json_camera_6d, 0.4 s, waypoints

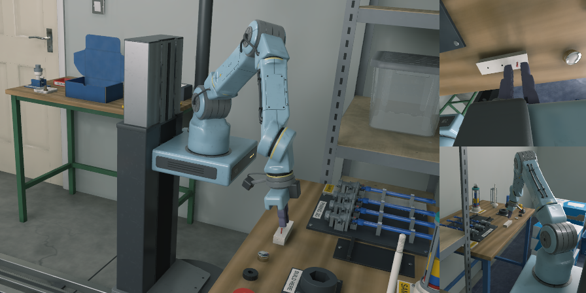R 157 175 1150, 13 96 24, -36 27 -89, 12. Base. Camera 566, 7 -95 -31
{"arm": {"position": [0.157, 0.175, 1.150], "rotation": [0.922, -0.025, -0.386, -0.365, 0.273, -0.890], "gripper": 0.012}, "base": [0.000, 0.000, 0.000]}

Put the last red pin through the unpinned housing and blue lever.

{"arm": {"position": [0.155, 0.191, 1.154], "rotation": [0.922, -0.025, -0.386, -0.365, 0.274, -0.890], "gripper": 0.012}, "base": [0.000, 0.000, 0.000]}
